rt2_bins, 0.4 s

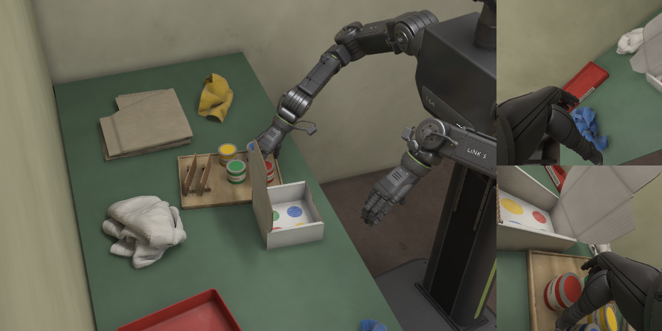R 450 -333 68, 15 -13 -98, 93 35 10, 61, tips 13 -11 103, 13 89 104, 5 37 63, -8 33 56, -18 32 50. L 430 167 322, 0 0 -100, -100 0 0, 81, tips 13 10 103, 18 -89 104, 3 -90 105, -11 -90 102, -24 -88 86. Base. Camera 1160 945 1371, -34 -66 -67, -89 46 0

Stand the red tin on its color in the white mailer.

0 128 127 123 128 128 128 99 128 134 129 128 122 129 128 128 128 128 128 128 128 128 128 128 128 128 128 128 128 0 128 128 128 128 128 128 128 128 128 128 128 128 128 128 128 128 128 128
